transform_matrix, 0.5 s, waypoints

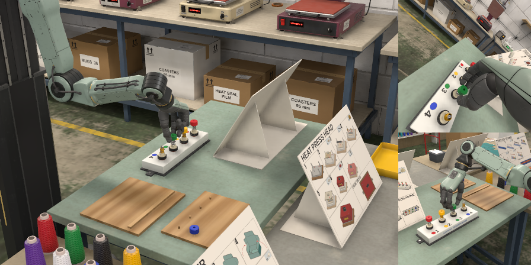R 463 195 99, 2 0 -100, -13 99 0, 30, tips 19 32 148, 30 81 150, 9 81 149, -13 48 79. Base. Camera 1587 -1248 988, -52 74 -43, 82 57 -2
matrix: -0.992 -0.129 0.015 0.463 -0.129 0.992 0.002 0.195 -0.015 0.000 -1.000 0.099; gripper: 0.030; thumb: 0.019 0.032 0.148; index: 0.030 0.081 0.150; middle: 0.009 0.081 0.149; ring: -0.013 0.048 0.079
base: 0.000 0.000 0.000

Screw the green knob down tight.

matrix: -0.821 -0.571 -0.001 0.464 -0.571 0.821 -0.001 0.196 0.002 0.000 -1.000 0.099; gripper: 0.031; middle: 0.009 0.082 0.149; ring: -0.013 0.048 0.080
